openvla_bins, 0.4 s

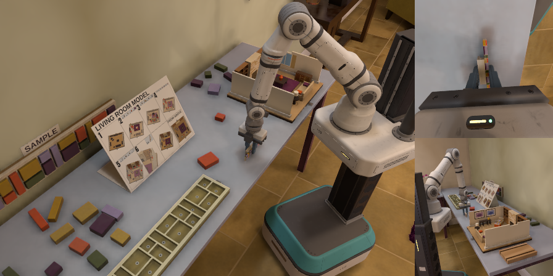R 187 49 1568, -1 73 68, 83 38 -40, 20. Base. Camera 1102, 1 -73 -68

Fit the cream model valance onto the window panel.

134 68 93 128 133 133 39 128 128 128
